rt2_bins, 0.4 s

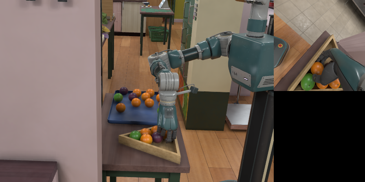R 466 76 805, -13 -46 -88, 22 85 -48, 42, tips 15 17 124, 24 73 126, 6 75 126, -10 40 66, -21 39 60. Camera 974 1044 1419, -33 -87 -37, -94 34 3

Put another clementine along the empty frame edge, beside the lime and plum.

0 128 128 128 128 128 128 193 129 142 126 127 122 127 128 121 126 128 128 125 129 128 125
